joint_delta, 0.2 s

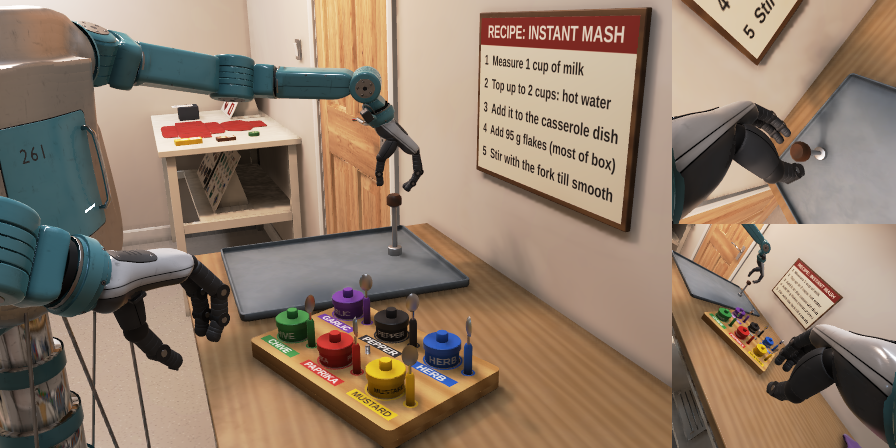R joints 64 75 -73 97 133 -41 -67, 476 -302 233, 18 30 -94, 47 81 34, 28, tips 15 26 125, 24 68 125, 6 69 125. L joints 68 56 -60 51 67 -64 13, 546 559 173, -24 -4 -97, -91 -34 24, 46, tips 15 -16 125, 24 -77 125, 6 -77 125. Torso joints 383. Base. Camera 762 -817 530, -24 92 -31, 97 23 -5

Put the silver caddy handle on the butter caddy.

R500500500499500500500499t500500500 L481478502462501525490496t500497500i500501500m500502500 B500500500
